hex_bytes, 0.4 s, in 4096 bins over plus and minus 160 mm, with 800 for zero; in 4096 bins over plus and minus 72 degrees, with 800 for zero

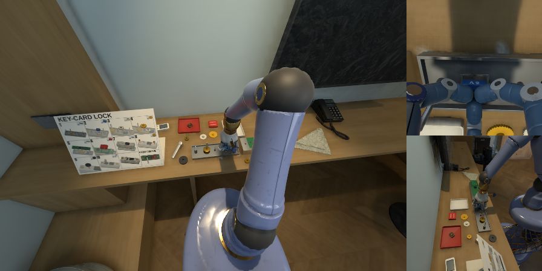R 127 665 454, 2 100 4, -93 0 37, 4, tips 0 -10 132, 8 5 132, -10 6 132. Camera 701, 0 78 63, 100 0 0

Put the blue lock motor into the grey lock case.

7FD8108268008007F1FFF8008008008077F48028037F07F2
